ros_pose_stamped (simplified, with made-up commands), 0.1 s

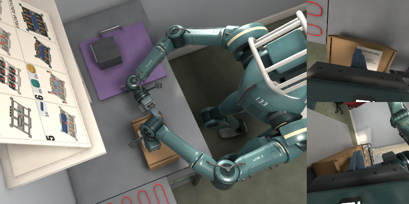R 479 -44 919, -33 91 -25, 2 27 96, 0. L 564 30 915, 17 2 -98, 8 -100 0, 0. Base. Camera 594 409 2301, -7 -37 -93, -95 30 -4
right_pose: {position: {x: 0.4787, y: -0.0438, z: 0.9190}, orientation: {x: 0.090, y: -0.786, z: -0.596, w: 0.138}}
right_gripper: {position: 0.0001}
left_pose: {position: {x: 0.5642, y: 0.0296, z: 0.9154}, orientation: {x: -0.995, y: -0.039, z: -0.087, w: 0.005}}
left_gripper: {position: 0.0000}
base: {forward: 0.0000, left: 0.0000, turn_left: 0.000}

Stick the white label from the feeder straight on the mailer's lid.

right_pose: {position: {x: 0.4788, y: -0.0438, z: 0.9192}, orientation: {x: 0.090, y: -0.786, z: -0.596, w: 0.138}}
right_gripper: {position: 0.0003}
left_pose: {position: {x: 0.5647, y: 0.0299, z: 0.9061}, orientation: {x: -0.995, y: -0.039, z: -0.087, w: 0.005}}
base: {forward: -0.0001, left: 0.0000, turn_left: 0.000}
